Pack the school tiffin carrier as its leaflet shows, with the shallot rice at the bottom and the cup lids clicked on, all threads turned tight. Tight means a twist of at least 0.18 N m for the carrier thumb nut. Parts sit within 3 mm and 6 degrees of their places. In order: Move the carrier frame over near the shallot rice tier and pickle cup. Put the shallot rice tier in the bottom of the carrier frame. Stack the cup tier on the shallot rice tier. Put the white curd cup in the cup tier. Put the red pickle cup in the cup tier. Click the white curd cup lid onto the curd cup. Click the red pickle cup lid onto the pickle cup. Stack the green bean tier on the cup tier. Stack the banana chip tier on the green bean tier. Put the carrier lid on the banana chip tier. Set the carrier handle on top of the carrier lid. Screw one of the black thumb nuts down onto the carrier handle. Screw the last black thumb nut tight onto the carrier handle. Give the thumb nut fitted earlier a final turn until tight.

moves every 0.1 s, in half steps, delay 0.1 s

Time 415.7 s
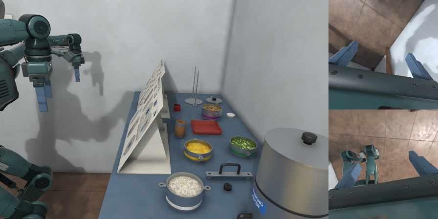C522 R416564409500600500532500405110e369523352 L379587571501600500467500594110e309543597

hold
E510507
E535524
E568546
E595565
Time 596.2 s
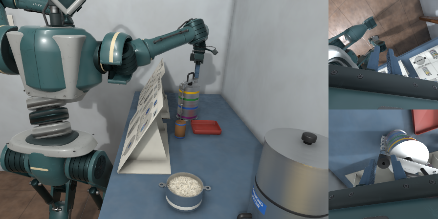C522 R551574559500600500502500400034e533511487 L390552522500600500570500572018e316489520

R500500500503382499500
R500500500501398498486
R500500500500476500500
R500500500500562500500
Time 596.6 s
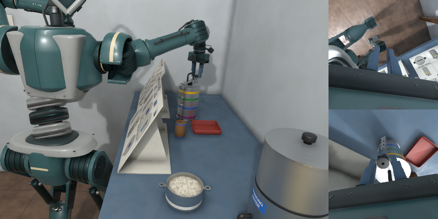C522 R551574559500600500576500435033e533512487 L390552522500600500570500572018e316489520

R500500500498604499500
R500500500497614501500
R500500500497614501492e497496501
R500500500498612499500
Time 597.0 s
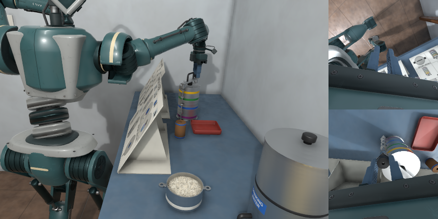C522 R551574559500600499524500403026e532510488 L390552522500600500570500572018e316489520

R500500500498612499500
R500500500498612499500
R500500500498612499500
R500500500497612501500e495494502
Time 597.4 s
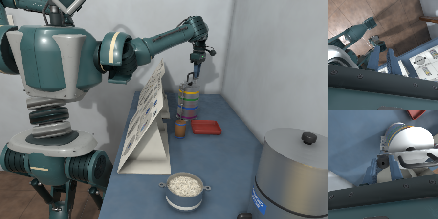C522 R551574559500600500444500417025e531508488 L390552522500600500570500572018e316488520

R500500500499612502500
R500502500499612502500
R500502500497612501500
R500502500497612501500
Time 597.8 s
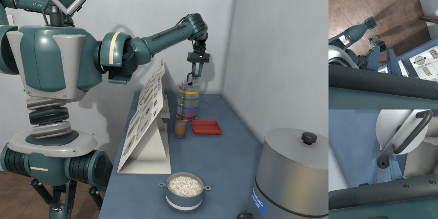C522 R551574559500600500400500497025e530505489 L390552522500600500570500572018e316488520

R500502500498612499500
R502502501498612499500e492492504
R502502501497612501500
R502502501497612501500
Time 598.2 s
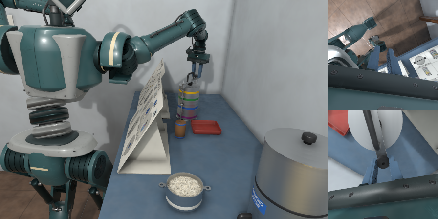C522 R551574559500600500431500572025e528503490 L390552522500600500570500572018e316489520

R502502501498612499500
R502502501498612499500
R502502501498612499500
R502502501498610499500
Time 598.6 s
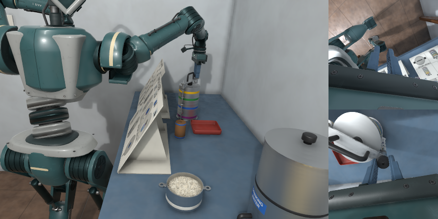C522 R551574559499600500508500600025e525499492 L390552522500600500570500572018e316488520

R503502499498610499500e497498503
R503502499497612501500e502504501
R500502500497612501500e502504501
R500502500497612501500
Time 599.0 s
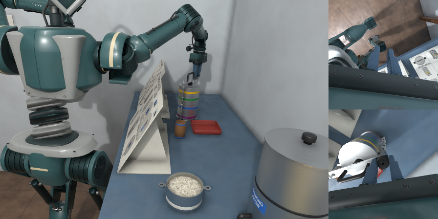C522 R551574559500600500572500569025e524499492 L390552522500600500570500572018e316489519

R500502500497612501500
R500502500497604501500
R500502500497564501500
R500502500500524500500
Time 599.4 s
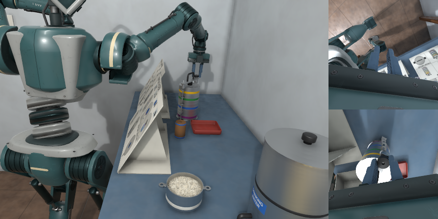C522 R551574559500600500599500489025e521497494 L390552522500600500570500572018e316489519

R500502500500504500500
hold
R500502500500492500510
R500502500500454500509e513510492
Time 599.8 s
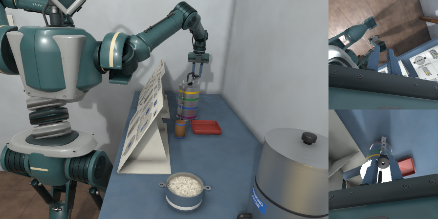C522 R551574559500600500599500485025e521497494 L390552522500600500570500572018e316489519

R500502500500412500500
R502500501502392501500
R500500500502388501500
R500500500502388501500
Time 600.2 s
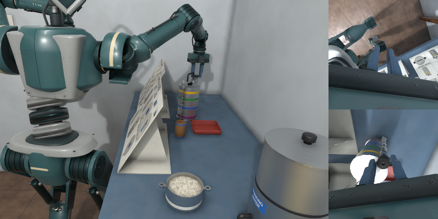C522 R551574559500600500588500547034e525500492 L390552522500600500570500572018e316489520

R500500500503388499500
R499498502503390499500
R500498500500390500500
R500500500500388500500
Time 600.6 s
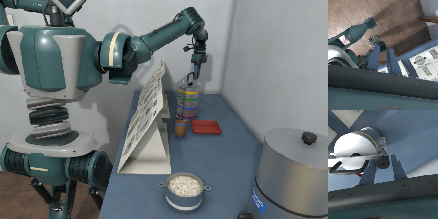C522 R551574559500600500525500597034e527502491 L390552522500600500570500572018e316489520

R500500500502388501500e514518490
R500500500502388501500
R500500500503388499500
R500500500503388499500
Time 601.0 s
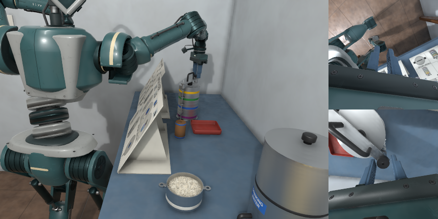C522 R551574559500600499444500583034e530506489 L390552522500600500570500572018e316489519

R499500502502388501500
R500500500502390501500
R500500500503388499500
R500500500503388499500e510516495
